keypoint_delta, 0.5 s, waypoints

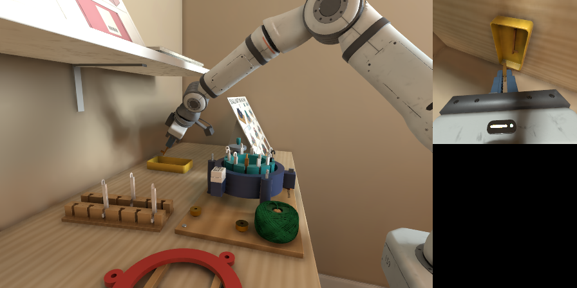R -156 175 787, -45 72 52, -22 47 -85, 8. Base. Camera 1060, 1 22 98, 100 -3 0

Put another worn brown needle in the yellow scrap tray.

R502527501499502496501498503
